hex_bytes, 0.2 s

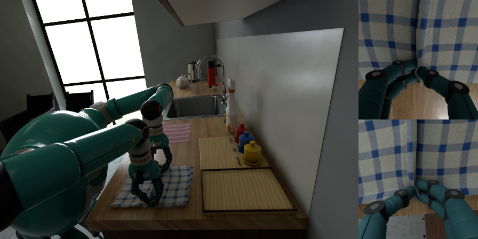R -135 437 462, 1 100 2, 99 -1 -11, 0, tips 0 -11 145, 12 4 147, -12 5 147. L -119 437 628, 0 100 -1, -100 0 10, 0, tips 0 6 144, 12 -10 146, -12 -7 146. Base. Camera 456, -4 37 93, 99 11 0

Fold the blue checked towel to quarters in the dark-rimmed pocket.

7FE7FF77E8177F37FFFFF8008008008008008008008008007F97FC77A800800800FFF800800800800800800800800800800800800
